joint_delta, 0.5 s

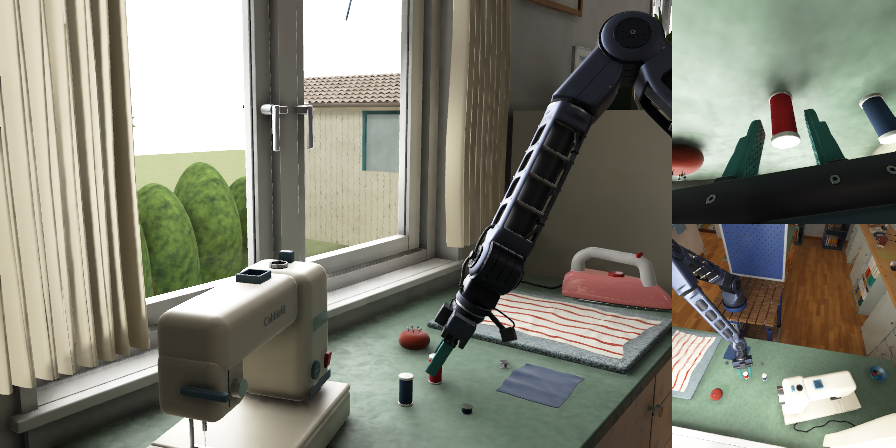R joints 12 42 44 126 -112 26 100, 740 195 38, 44 20 -88, -41 91 0, 44. Camera 134 1222 513, 63 -76 -17, -77 -64 0

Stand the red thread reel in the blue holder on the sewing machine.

R500503500499496501502460
